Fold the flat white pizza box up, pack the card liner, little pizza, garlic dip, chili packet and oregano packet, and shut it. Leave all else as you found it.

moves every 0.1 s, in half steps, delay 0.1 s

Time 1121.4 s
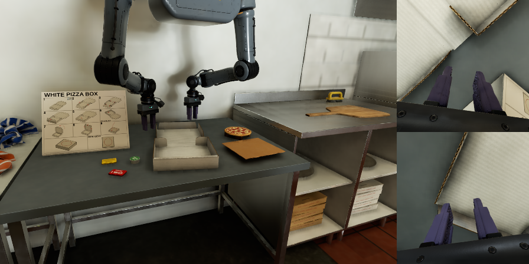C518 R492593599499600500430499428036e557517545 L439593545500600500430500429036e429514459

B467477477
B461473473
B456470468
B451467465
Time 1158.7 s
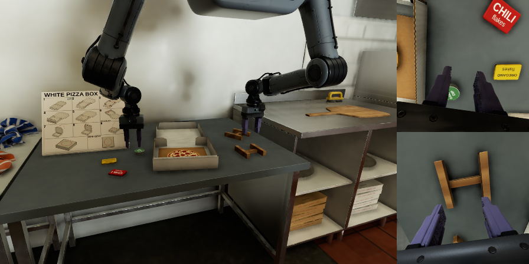C518 R564590528500600500408500461060e602511452 L433594490500600501401500485038e440510414

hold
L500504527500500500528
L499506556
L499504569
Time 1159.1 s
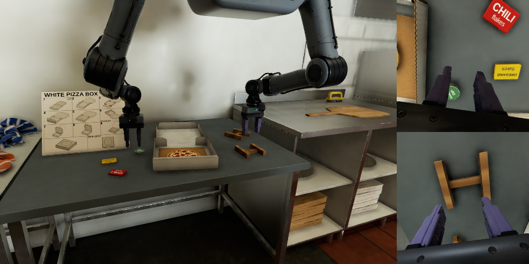C518 R564590528500600500408500461060e602511452 L433595492500600500401500485038e440511416

L501506565
L500510561
L501518557
L501536538
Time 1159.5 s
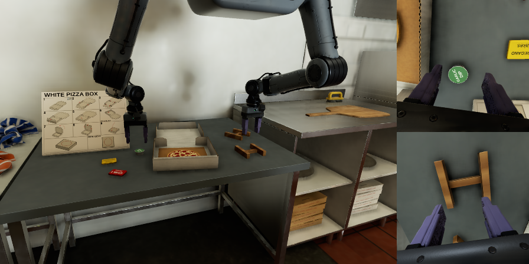C518 R564590528500600500408500461060e603511452 L433596505500600500401500485066e440512430

L501550517
L501554504
L499550502502500501472
L498538499
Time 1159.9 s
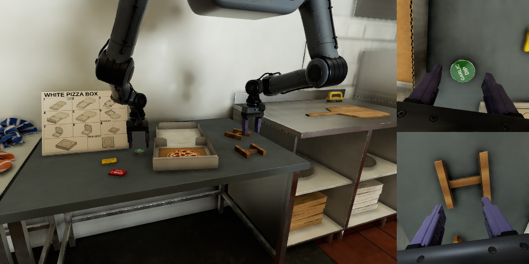C518 R564590528500600500408500461060e603511452 L433605512500600500401500485066e438511437

L498526499
L500512500500500500500
hold
hold
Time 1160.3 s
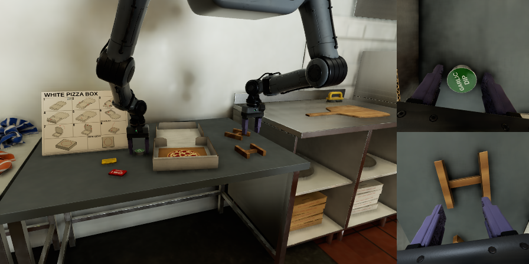C518 R564590528500600500408500461060e602511452 L433612513500600500401500485055e438511440

L501496498
L501474498
L500446500
L500422500
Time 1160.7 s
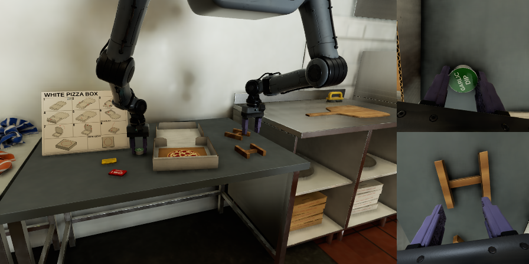C518 R564590529500600500408500461060e602511452 L433610512500600500401500485042e438511438

L500414500
L500444500
hold
hold
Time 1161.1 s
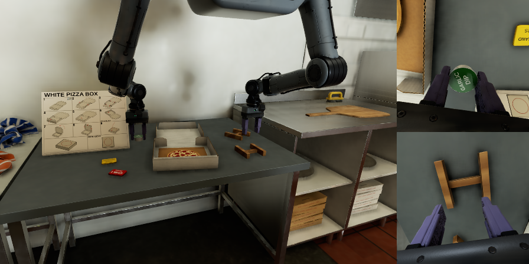C518 R564590529500600500408500461060e602511452 L433594512500600501401500485042e441512434

L499500502
hold
hold
L542498513
